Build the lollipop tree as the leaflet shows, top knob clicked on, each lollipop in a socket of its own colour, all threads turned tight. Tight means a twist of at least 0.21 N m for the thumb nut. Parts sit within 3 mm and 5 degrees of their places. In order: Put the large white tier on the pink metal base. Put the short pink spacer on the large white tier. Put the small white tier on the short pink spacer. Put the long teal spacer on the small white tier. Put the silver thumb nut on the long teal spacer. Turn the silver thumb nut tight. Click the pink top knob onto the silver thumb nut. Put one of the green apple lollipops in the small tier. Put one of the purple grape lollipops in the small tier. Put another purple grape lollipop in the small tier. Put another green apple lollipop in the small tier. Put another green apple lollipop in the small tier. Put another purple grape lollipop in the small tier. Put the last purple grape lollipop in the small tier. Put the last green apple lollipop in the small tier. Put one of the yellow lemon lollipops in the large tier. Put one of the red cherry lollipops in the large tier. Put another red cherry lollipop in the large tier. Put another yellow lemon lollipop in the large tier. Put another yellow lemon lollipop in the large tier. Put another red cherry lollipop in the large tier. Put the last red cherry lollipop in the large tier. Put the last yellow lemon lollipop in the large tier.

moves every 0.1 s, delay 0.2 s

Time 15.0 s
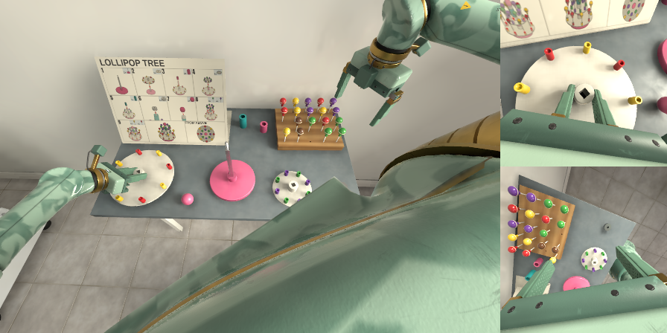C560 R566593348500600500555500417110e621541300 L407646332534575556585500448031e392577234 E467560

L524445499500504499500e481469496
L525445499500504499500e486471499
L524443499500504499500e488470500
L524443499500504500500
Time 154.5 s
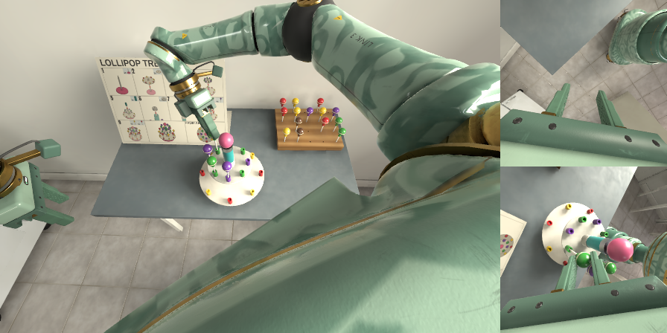C560 R473610338532590470563456437025e525544341 L401605284501600501557500418048e373530219 E467560

hold
R501501499
hold
hold
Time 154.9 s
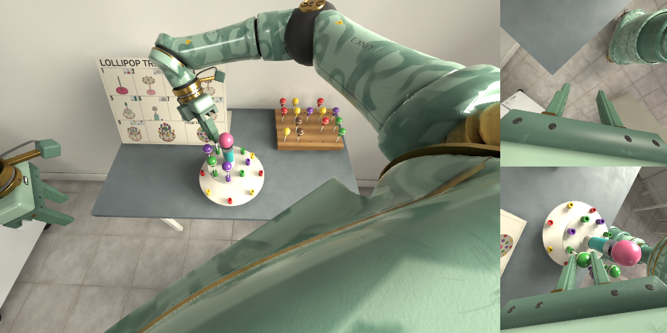C560 R473612337531590470564457436025e526545341 L401605284501600501557500418048e373530219 E467560

hold
hold
R501499499500500500510
R501499499500500500507
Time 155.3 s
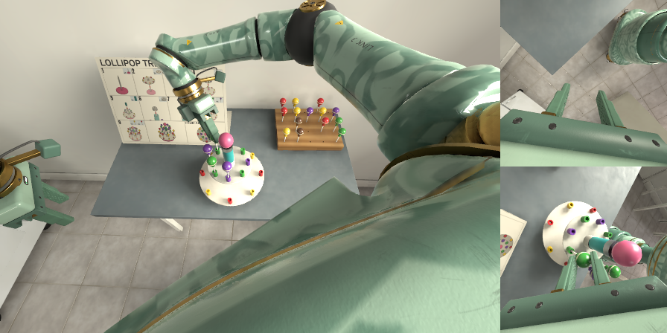C560 R474612338530591470564457436025e526545341 L401605284501600501557500418048e373530219 E467560

hold
R500500500
R499498501
R498495501
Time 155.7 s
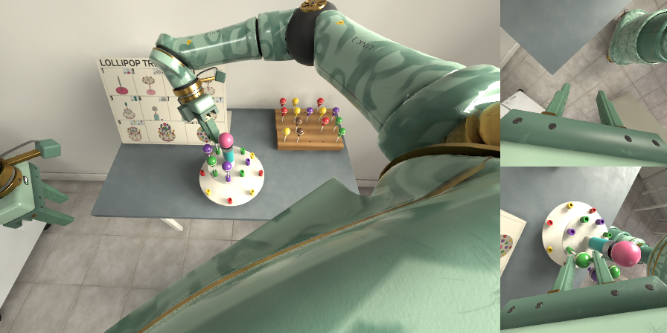C560 R474612337530591470564458436032e526545341 L401605284501600501557500418048e373530219 E467560

R500489505500501500500
R504482511501502501500
R516484517502505502500
R535498519504508503500
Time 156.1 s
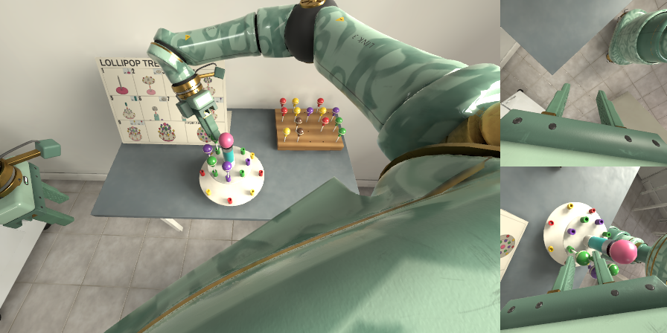C560 R474608340530591470563458435032e527542342 L401605284501600501557500418048e374530219 E467560

R548509521505510504500
R553513521505511504500
R552512520505511504500e559509500
R552512520505511503500
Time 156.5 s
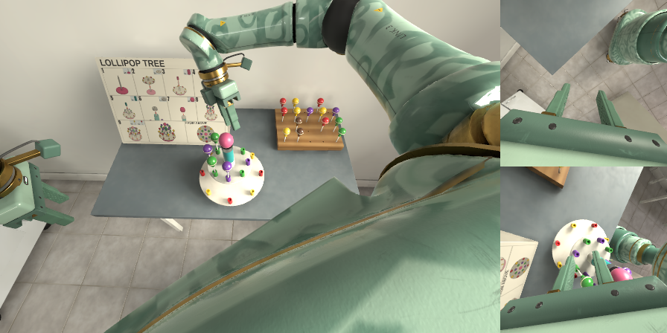C560 R491610349521594473556466424032e548543345 L401605284501600501557500418048e373530219 E467560

R552512520505511503500
R552512521505511503500
R552513521505511503500
R552512521506511503500
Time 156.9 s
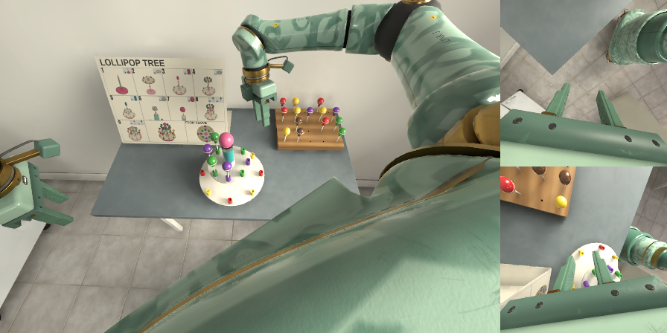C560 R513615358511597477544475414032e571545342 L401605284501600501557500418048e373530219 E467560

R552512520506511502500
R553511518506511502500
R554512515506511502500
R555512510507511502500
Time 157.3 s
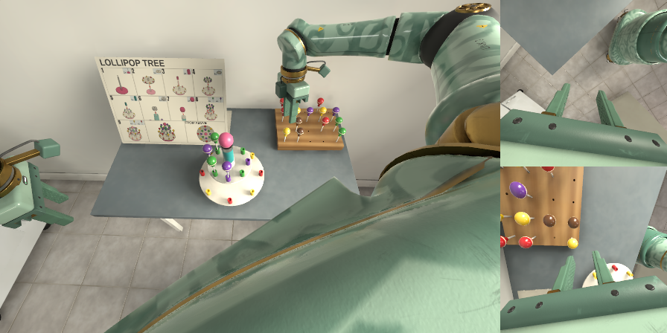C560 R535620367504599484530484406032e589545335 L401605284501600501557500418048e373530219 E467560

R556512505507511501500
R557511499506511501500
R557511496506511501500
R555511494506510500500
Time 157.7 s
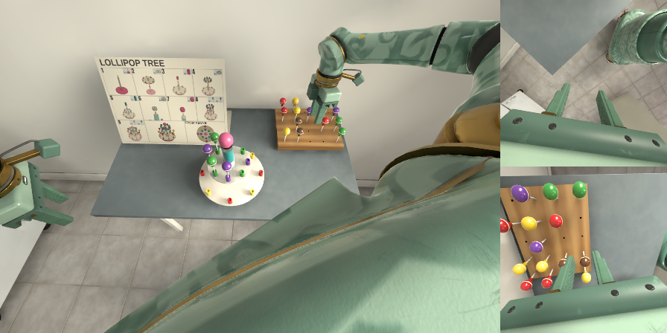C560 R558625370499600493514493401032e603543324 L401605284501600501557500418048e373530219 E467560

R548509494506509500500
R536507496504507500500
R521504497502504500500
R509501499
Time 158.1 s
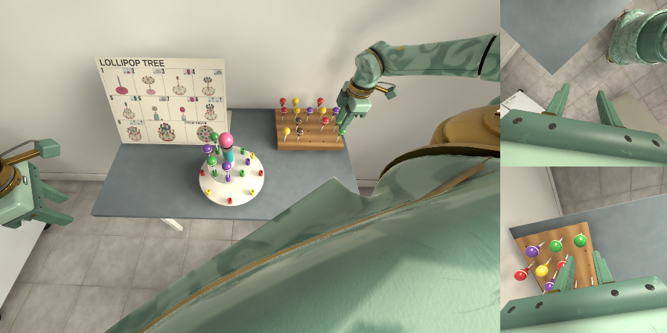C560 R578629368498600501501501400032e612539314 L401605284501600501557500418048e373530219 E467560

hold
hold
hold
R500504500501500500506
R500510500
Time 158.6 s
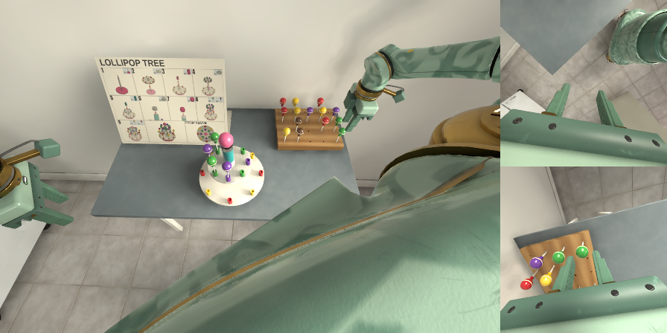C560 R580630368498600501500501400032e613538313 L401605284501600501557500418048e373530219 E467560

R500516500
R499521500
R500519499
R499513499
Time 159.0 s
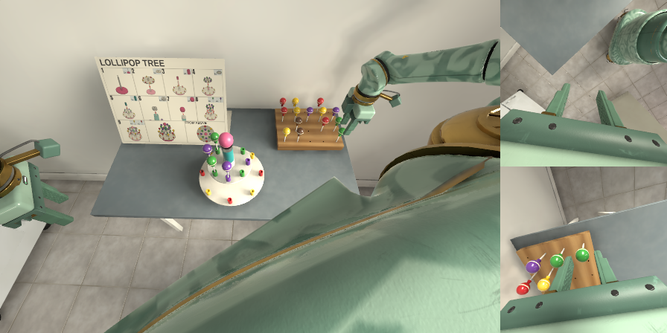C560 R580636368498600502500502400038e611540316 L401605284501600501557500418048e373530219 E467560

R500505500
R500501500
hold
hold
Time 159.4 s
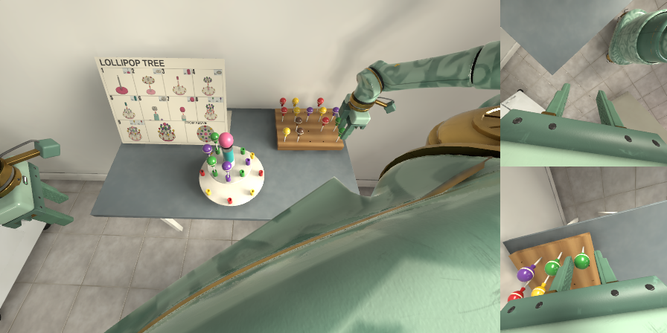C560 R580640368498600502499502400038e610542317 L401605284501600501557500418048e373530219 E467560

R500500499500500500462
hold
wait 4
R500495500
R500487500
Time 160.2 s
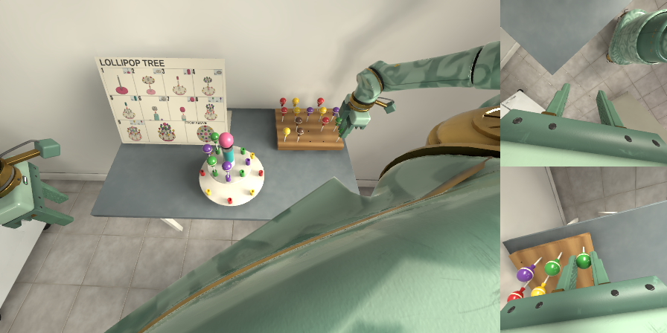C560 R580640368498600502499502400024e610542317 L401605284501600501557500418048e373530219 E467560

R500475500
R500463500
R484463491
R459473477
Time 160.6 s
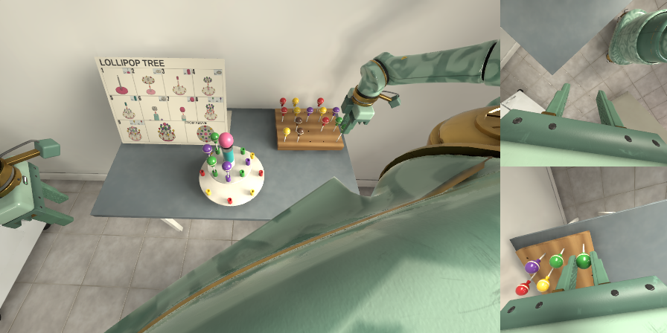C560 R580630368498600502500502400024e613538313 L401605284501600501557500418048e373530219 E467560

R442483468
R439487467
R443488469
R444488469
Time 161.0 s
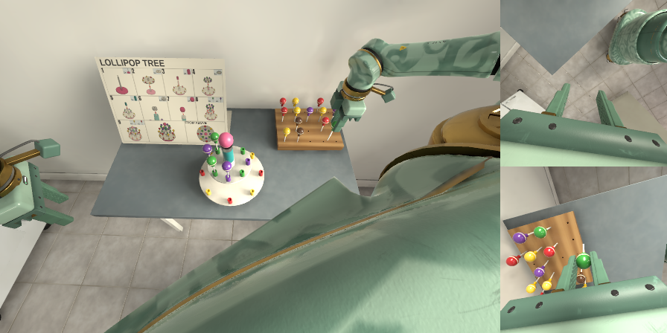C560 R560621357498600502500502400024e613538314 L401605284501600501557500418048e373530219 E467560

R445488470
R444487470500500501500e477509525
R444487470e471509528
R445487470e463509531
